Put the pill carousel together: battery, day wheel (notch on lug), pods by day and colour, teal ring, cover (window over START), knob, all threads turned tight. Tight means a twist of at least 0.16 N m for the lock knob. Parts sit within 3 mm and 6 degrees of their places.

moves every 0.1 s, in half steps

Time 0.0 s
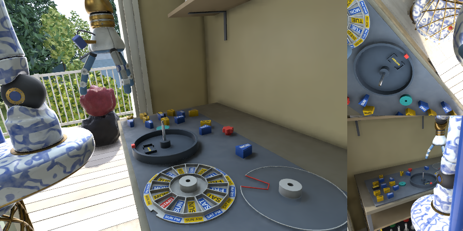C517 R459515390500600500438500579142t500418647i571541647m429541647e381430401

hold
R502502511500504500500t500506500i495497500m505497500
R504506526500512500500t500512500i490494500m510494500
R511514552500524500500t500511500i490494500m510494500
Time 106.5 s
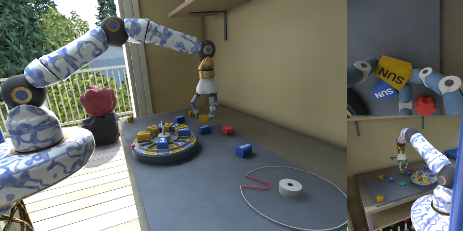C517 R530559445500600500593500463033t500454646i511507646m489507646e453472435

R437438434500554500500
R427438424502564500500
R422440419502568500500e431424486
R422446419500570502500
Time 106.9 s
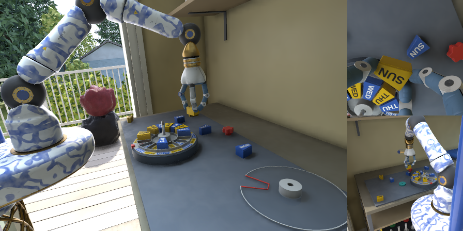C517 R516545429502600501567499426033t500454646i511507646m489507646e438453432

R422458419500570502500
R422468417500568502500
R422482417500568502500
R422494419500570502500
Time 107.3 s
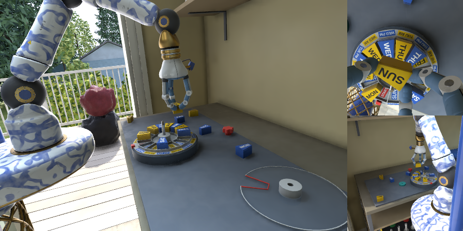C517 R499538411502600500520500402033t500454646i511507646m489507646e424442426

R422498419500570502500
R424502419500568502500
R433524432498558502500
R447544445497546503500
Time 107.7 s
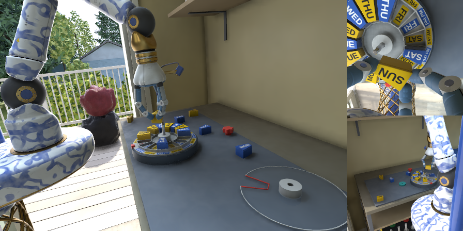C517 R482540394502600500471500404033t500454646i511507646m489507646e415436420

R469552466498530502500
R487550483498514500500
R495530495
R498510498
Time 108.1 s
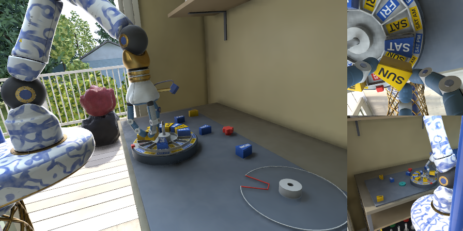C517 R478550389502600498458499409033t500454646i511507646m489507646e419438421

R500500500
hold
hold
hold
R502514500
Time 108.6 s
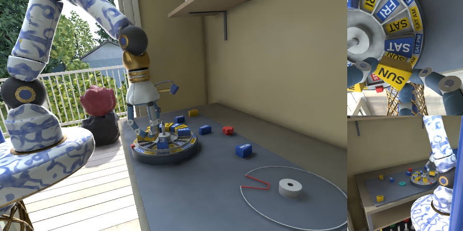C517 R478550389502600498458499409033t500454646i511507646m489507646e420438421

R502528500500498502500
R500528498
R500524498
R498520500
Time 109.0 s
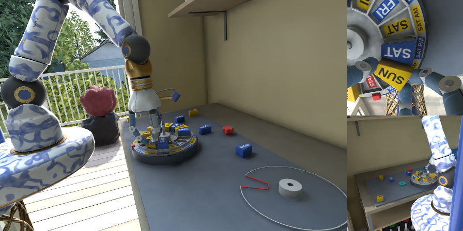C517 R478556389501600498459499409033t500454646i511507646m489507646e424441422

R500514500
R500508500
R500506500
hold
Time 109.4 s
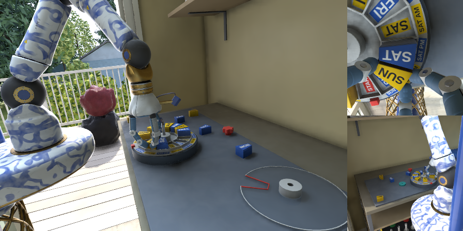C517 R478558389501600498459499409033t500454646i511507646m489507646e426442422

hold
hold
Rt500491500i506504499m494504499
Rt500486499
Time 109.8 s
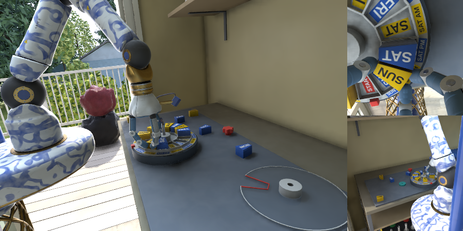C517 R478559389501600498459499409038t500450646i513508645m487508645e426442422

Rt500482499i506504499m494504499
Rt500495500i506503501m494503501
Rt500505501i503501501m498501501
Rt500513501i501500501m499500501
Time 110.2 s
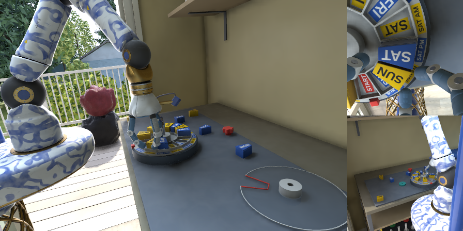C517 R478558389501600498459499409052t500443646i519512646m481512646e426442422

Rt500508501i499499501m501499501
Rt500502501
Rt500499500
Rt500499500
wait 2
R500492500
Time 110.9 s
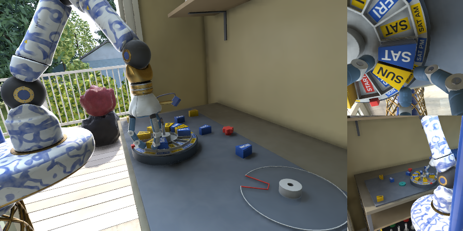C517 R478559389501600498459499409047t500448647i518511647m482511647e426442422

R500484500
R498476500
R498470502500498500500
R495476513500488500500
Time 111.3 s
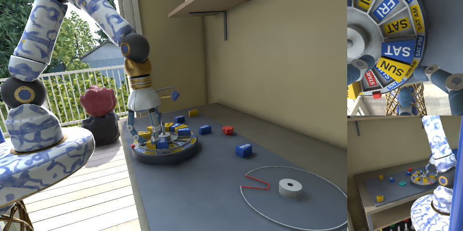C517 R478554389501600498459499409047t500448647i518511647m482511647e422439422

R489486530500472500500
R481494555500448502500
R473498576500426502500
R468500587502414502500
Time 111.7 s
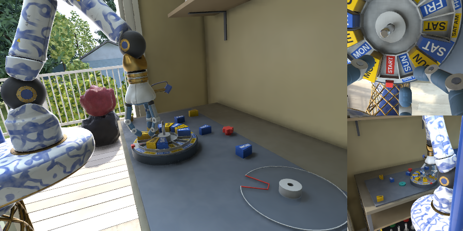C517 R474552400501600498496498400047t500448647i518511647m482511647e414436421

R467500591502410502500
R469500593500410500500
R469502593500410500500
R467506591502410502500
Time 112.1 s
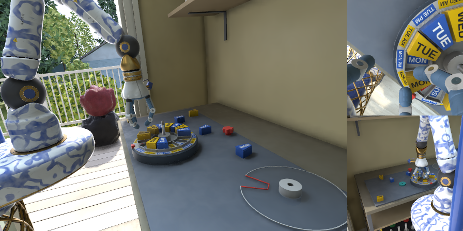C517 R466552421501600498562498422047t500448647i518511647m482511647e406433419

R469508591502410502500
R469508591502410502500
R469510593502410502500
R471512594502410500500
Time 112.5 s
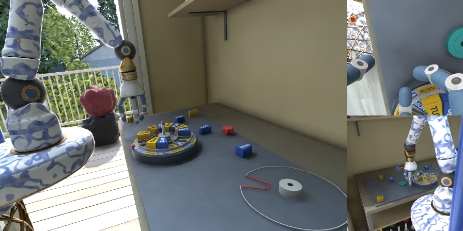C517 R460554439500600499596499472047t500448647i518511647m482511647e404433422

R471512594500410500500
R471510594500412500500
R471512594502410502500
R471512594502410502500
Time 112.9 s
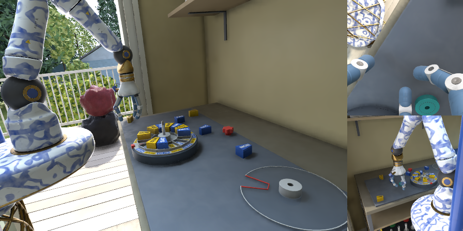C517 R453556460501600498591500541047t500448647i518511647m482511647e405436429

R471512594502410500500
R468510595502410500500
R468510595502410500500
R471510592502414500500
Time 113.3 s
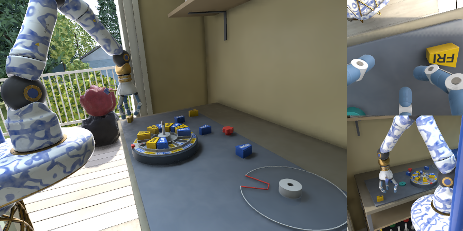C517 R444560484501600499535501594047t500448647i518511647m482511647e408440438

R473508584502420500500
R480504563502440500500
R487502538502462500500e499512520
R494502517502482500500e495506511
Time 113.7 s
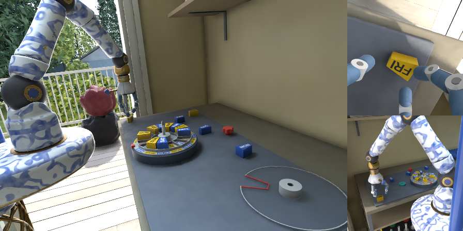C517 R439561498500600499488501599047t500448647i518511647m482511647e409444445

R497500505e500502502
hold
hold
hold
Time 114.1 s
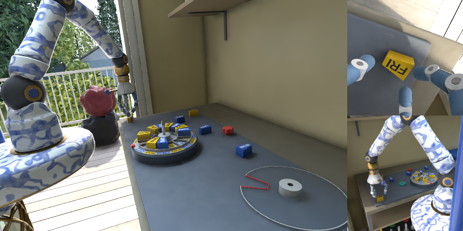C517 R439561499500600500486500599047t500448647i518511647m482511647e409444445

R499512504500502500500
R498522508500504500500
R498526508500504500500
R498524502
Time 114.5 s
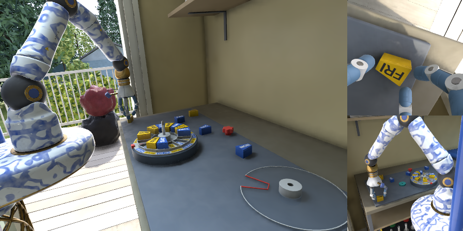C517 R439566500500600500489500599047t500448647i518511647m482511647e410446448

R498516500
hold
hold
hold
Rt500507500i494496500m506496500
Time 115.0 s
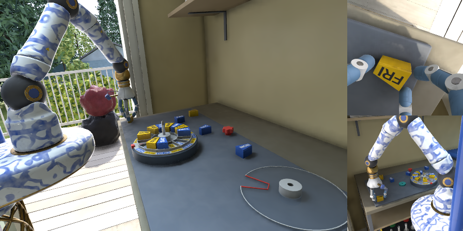C517 R438567500500600500489500599046t500448647i518511647m482511647e411447449

hold
hold
Rt500504499i496497499m504497499
Rt500506499i495496499m505496499
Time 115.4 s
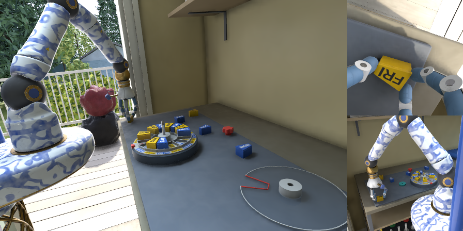C517 R438567500500600500489500599035t500453647i513508647m487508647e411446449

Rt500507499i494495498m506495498
Rt500509499i494494497
Rt500510499i495494496m505495497
Rt500512498m504494496
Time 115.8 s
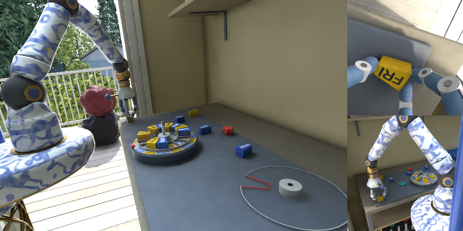C517 R438567500500600500489500599032t500454647i511507647m489507647e411446449

hold
hold
R503494497500502500500
R509486490500506500500
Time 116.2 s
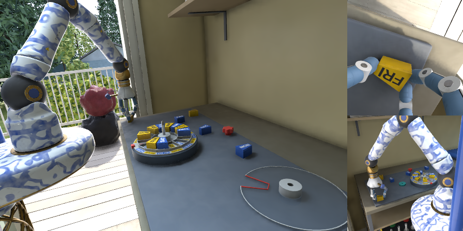C517 R439567500500600500489500599032t500454647i510507646m489507646e411446449

R521472470500516500500
R537460447500530500500
R549450427500542500500
R558442417500548502500
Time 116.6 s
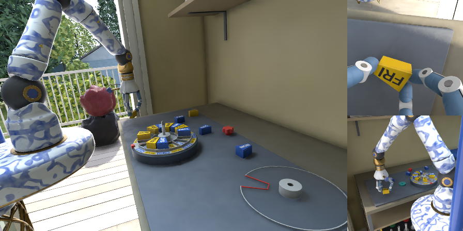C517 R448557487500600500516500599032t500454647i510507646m489507646e410441440

R561438411500552502500
R561440411498552500500
R559446411498552500500
R562456409498552500500
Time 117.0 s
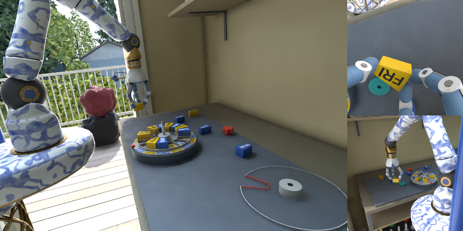C517 R462544467500600500553500585032t500454647i510507646m489507646e407436428

R562470409498550500500
R561482411498550502500
R561492413498552500500
R561498411498552500500
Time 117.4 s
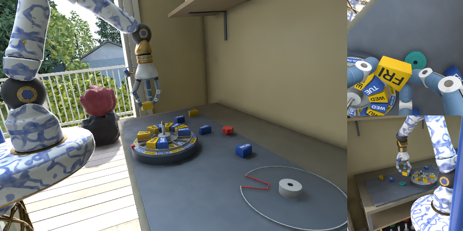C517 R476541447500600500582501557032t500454647i510507646m489507646e410435423

R561500411500550500500
R561500411500552500500
R559500411498552500500
R559500413498550500500
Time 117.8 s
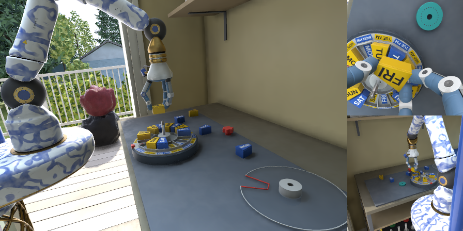C517 R490541428499600500598501521032t500454647i510507646m489507646e418438421

R561502413498550500500
R561508413498552500500
R558524415500550498500
R553540420500544498500
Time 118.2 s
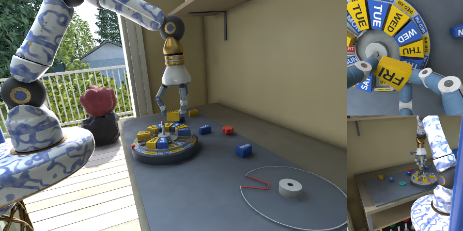C517 R503545409499600500598502482032t500454647i510507646m489507646e430444420

R540540441498534500500e551536499
R524532465498522500500e534526504
R512516484
R503504495500502498500
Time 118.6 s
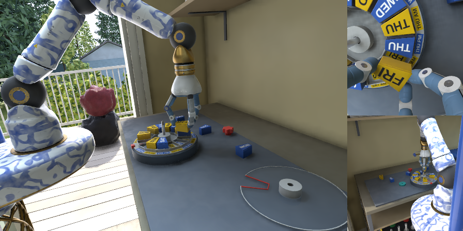C517 R508550401498600500595502469032t500454647i510507646m489507646e439450420

hold
hold
R500514502
R500528502
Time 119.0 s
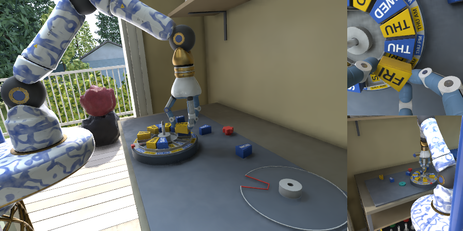C517 R508551402499600500595501469032t500454647i510507646m489507646e439450420

R500530502
R500524500500500498500
R500520500
R500514500
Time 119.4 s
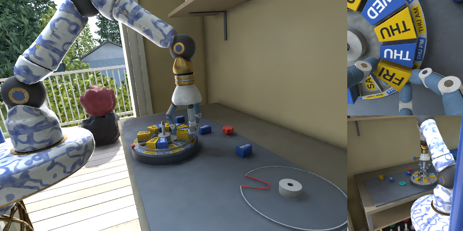C517 R508557402499600500595501468032t500454647i510507646m489507646e441452420

R500510500
R500506500
hold
hold
hold
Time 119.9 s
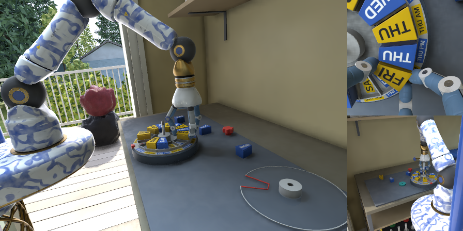C517 R508559402499600500595501469032t500454647i510507646m489507646e442452420

Rt500488499i506504499m494504499
Rt500481498
Rt500477498i506504499m494504499
Rt500496500i506503501m494503501
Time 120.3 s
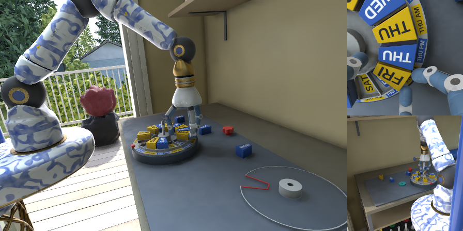C517 R508559402499600500595501469048t500440645i515510645m485510645e442452420

Rt500509501i503501501m497501501
Rt500518501i501500501m499500501
Rt500511501i500499501
Rt500502501m501499501
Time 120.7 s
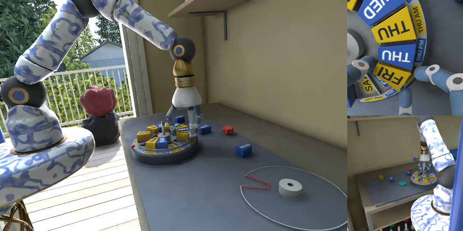C517 R508559402499600500595501469046t500450646i518512646m481511646e442452420

Rt500496500
R500500500t500495500
Rt500498500
hold
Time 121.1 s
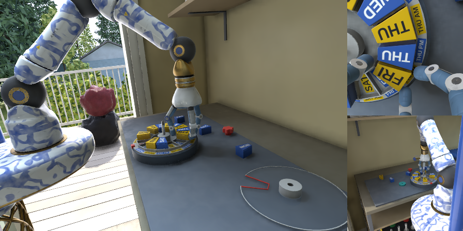C517 R508559402499600500595501469047t500447647i518511647m482511647e442452420

R500496500
R500480500
R502466498
R512464494500502500500
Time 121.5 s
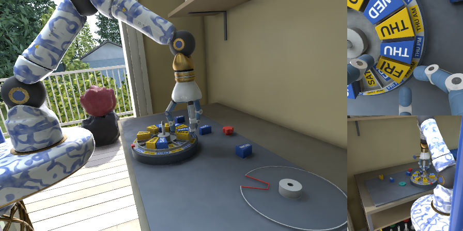C517 R508555402500600500595501469047t500447647i518511647m482511647e440451420

R526472485500506500500
R549488472500512500500
R572506463500518500500
R584522455500520500500
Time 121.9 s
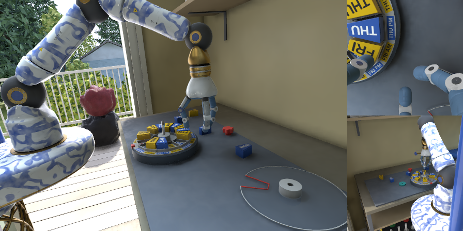C517 R519552397499600500592501460047t500447647i518511647m482511647e447457417

R586530454498520500500
R584534455498520498500
R579536460498520498500
R558528468500514498500
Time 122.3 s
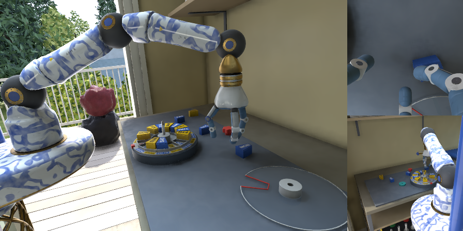C517 R539560386498600499584501445047t500447647i518511647m482511647e462477409

R537518480500508498500
R516508491
hold
R500500500500500498500
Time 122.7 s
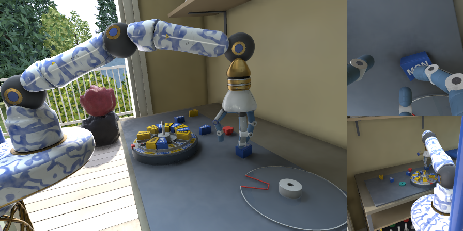C517 R542562385499600500582500443047t500447647i518511647m482511647e465484406

hold
Rt500511500i508504500
Rt500516501i510505501
Rt500516501i510506501
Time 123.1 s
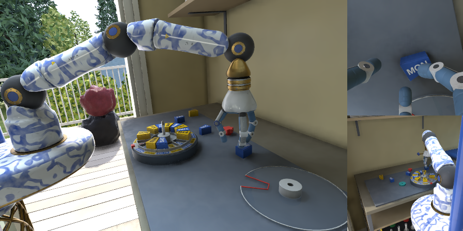C517 R542562385500600500582500443044t500460648i525515647m482511647e465484406

Rt500515500i511506501
Rt500516499i511506500
Rt500513499i510506500
Ri510506499
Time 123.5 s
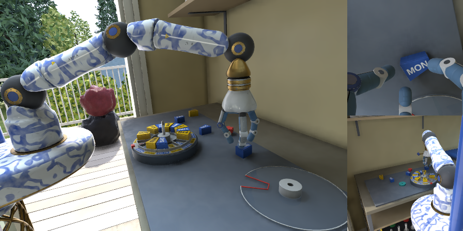C517 R542562385500600500582500443042t500478647i537522648m482511647e465484406

Ri509505499
hold
hold
hold
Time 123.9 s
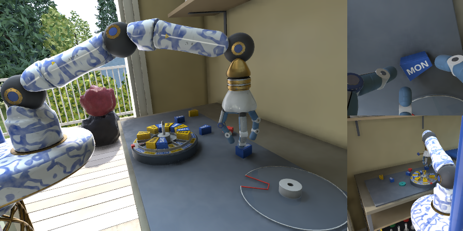C517 R542562385500600500582500443046t500479647i545526647m482511647e465484406

R500510500500502500500
R502522498
R502526498
R500524498
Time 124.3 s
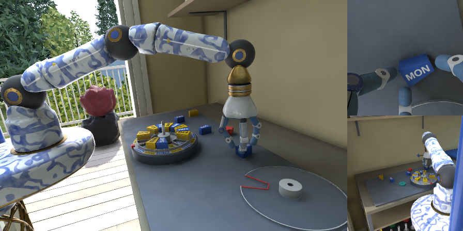C517 R543566384500600500582500443046t500479647i545526647m482511647e466486405

R498514500
hold
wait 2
Rt500507500i494497500m506496500
hold
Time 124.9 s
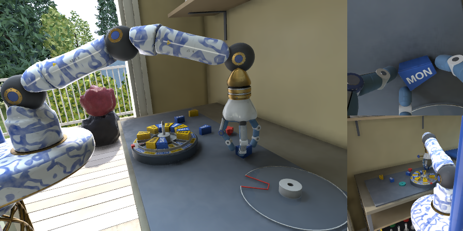C517 R542568384500600500582500443043t500481647i544525647m483510647e466486406

R500500500
Rt500503499i496498499m503498499
Rt500504499i494496499m504498499
Rt500505498i492495499m505498498
Rt500506498i491493499m506499498
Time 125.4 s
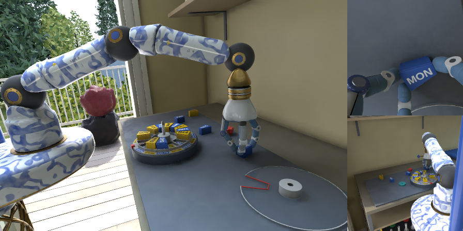C517 R542568384500600500582500443034t500486647i541524647m488506647e466486406

Ri489492499
Rt500505498i487491499m505500498
hold
hold
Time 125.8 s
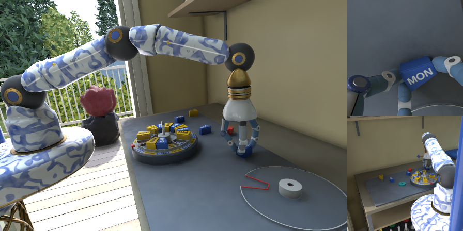C517 R542568384500600500582500443032t500487647i541524647m489506647e466486406

R498492502500502500500
R488484506500506500500
R467468517500512500500
R444454528500520500500
